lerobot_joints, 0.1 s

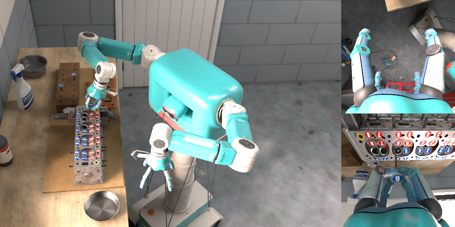R joints 81 67 -58 128 82 -101 64, 416 -252 250, 34 -15 -93, 92 24 30, 1, tips 0 -8 121, 5 0 121, 0 6 121, -9 0 121. L joints 98 68 -73 96 -71 99 -39, 460 278 311, 0 0 -100, 0 -100 0, 126, tips 0 73 123, 73 0 123, 0 -73 123, -73 0 123. Torso joints 492. Base. Camera 1070 910 1441, -52 -52 -68, -75 66 8
{"right_j1.pos": 80.7, "right_j2.pos": 67.3, "right_j3.pos": -57.7, "right_j4.pos": 128.2, "right_j5.pos": 82.4, "right_j6.pos": -100.6, "right_j7.pos": 63.7, "right_grip.pos": 0, "right_thumb_x.pos": 0.0, "right_thumb_y.pos": -8.0, "right_thumb_z.pos": 121.3, "right_index_x.pos": 4.7, "right_index_y.pos": 0.0, "right_index_z.pos": 121.1, "right_middle_x.pos": 0.0, "right_middle_y.pos": 6.0, "right_middle_z.pos": 121.0, "right_ring_x.pos": -8.7, "right_ring_y.pos": 0.0, "right_ring_z.pos": 121.3, "left_j1.pos": 98.1, "left_j2.pos": 68.3, "left_j3.pos": -73.4, "left_j4.pos": 96.4, "left_j5.pos": -70.7, "left_j6.pos": 98.5, "left_j7.pos": -39.2, "left_grip.pos": 100, "left_thumb_x.pos": 0.0, "left_thumb_y.pos": 72.7, "left_thumb_z.pos": 123.1, "left_index_x.pos": 72.8, "left_index_y.pos": 0.0, "left_index_z.pos": 123.1, "left_middle_x.pos": 0.0, "left_middle_y.pos": -72.8, "left_middle_z.pos": 123.1, "left_ring_x.pos": -72.8, "left_ring_y.pos": 0.0, "left_ring_z.pos": 123.1, "t1.pos": 492.3, "forward.pos": 0.0, "left.pos": 0.0, "turn_left.pos": 0.0}

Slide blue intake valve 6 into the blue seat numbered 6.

{"right_j1.pos": 79.1, "right_j2.pos": 66.1, "right_j3.pos": -59.0, "right_j4.pos": 128.0, "right_j5.pos": 79.7, "right_j6.pos": -99.5, "right_j7.pos": 64.3, "right_grip.pos": 0, "right_thumb_x.pos": 0.0, "right_thumb_y.pos": 4.4, "right_thumb_z.pos": 113.6, "right_index_x.pos": -15.3, "right_index_y.pos": -1.0, "right_index_z.pos": 106.2, "right_middle_x.pos": 0.0, "right_middle_y.pos": -11.8, "right_middle_z.pos": 108.2, "right_ring_x.pos": 12.7, "right_ring_y.pos": -0.5, "right_ring_z.pos": 106.8, "left_j1.pos": 98.1, "left_j2.pos": 68.3, "left_j3.pos": -73.4, "left_j4.pos": 96.4, "left_j5.pos": -70.7, "left_j6.pos": 98.5, "left_j7.pos": -39.3, "left_grip.pos": 100, "left_thumb_x.pos": 0.0, "left_thumb_y.pos": 72.7, "left_thumb_z.pos": 123.1, "left_index_x.pos": 72.8, "left_index_y.pos": 0.0, "left_index_z.pos": 123.1, "left_middle_x.pos": 0.0, "left_middle_y.pos": -72.8, "left_middle_z.pos": 123.1, "left_ring_x.pos": -72.8, "left_ring_y.pos": 0.0, "left_ring_z.pos": 123.1, "t1.pos": 492.3, "forward.pos": 0.2, "left.pos": 0.0, "turn_left.pos": 0.0}
